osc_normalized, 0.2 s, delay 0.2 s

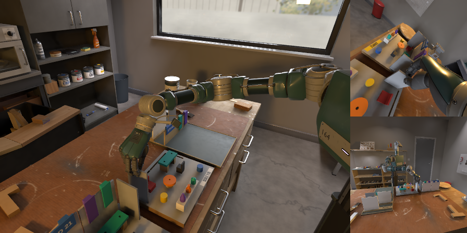R 645 -63 159, 5 2 -100, 45 89 4, 1, tips 15 40 125, 23 56 125, 7 56 126, -10 38 59, -21 40 53. Base. Camera 536 458 656, -2 -87 -49, -100 0 2

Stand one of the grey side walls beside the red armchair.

[0.001, 0.002, -0.001, 0.000, 0.000, 0.000, 0.83, -0.007, -0.060, 0.018, 0.004, 0.032, 0.009, 0.005, 0.030, 0.009, 0.000, 0.000, 0.000, 0.000, 0.000, 0.000, 0.000, 0.000, 0.000]
